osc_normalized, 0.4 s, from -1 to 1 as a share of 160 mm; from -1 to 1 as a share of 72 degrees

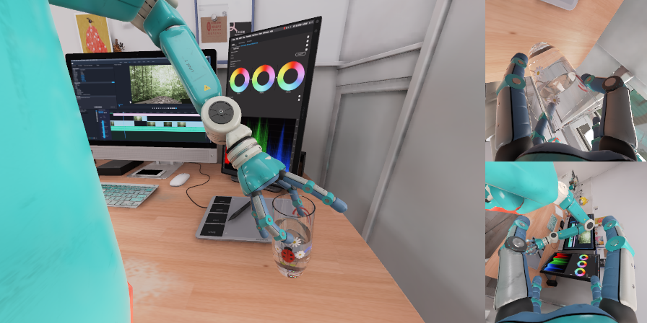R 339 -82 587, -38 86 -34, 79 49 37, 126, tips 0 -73 123, 72 0 123, 0 72 123, -72 0 123. L 340 185 132, 19 -67 -71, 96 27 1, 58, tips 0 37 123, 75 0 122, 0 -34 123, -78 0 121. Camera 136 71 318, 60 73 -34, 77 -63 0

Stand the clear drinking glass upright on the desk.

[0.000, 0.000, 0.000, 0.000, 0.000, 0.000, -1.00, 0.000, 0.000, 0.000, 0.000, 0.000, 0.000, 0.000, 0.000, 0.000, 0.000, 0.000, 0.000, -0.009, -0.041, -0.158, 0.002, 0.003, -0.001, 0.32, 0.000, 0.000, 0.000, 0.000, 0.000, 0.000, 0.000, 0.000, 0.000, 0.000, 0.000, 0.000]
